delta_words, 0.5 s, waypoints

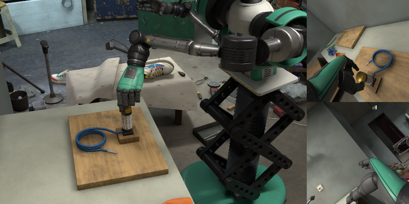R -14 489 1637, -45 0 -89, -84 -36 42, 96, tips 15 -12 123, 21 106 124, 4 106 125, -13 107 122, -28 104 102. L -86 632 1017, 0 100 0, 31 0 95, 24, tips 14 -20 124, 15 -74 126, 6 -44 74, -10 -40 66, -21 -39 59. Base. Camera 1583, 0 52 86, 100 0 0

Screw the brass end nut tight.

R right 0 L right 1 down 3 away 1 ccw 60 tipright 1 open 1t500500500i500500500m500500500r500500500l499500499 B500500500
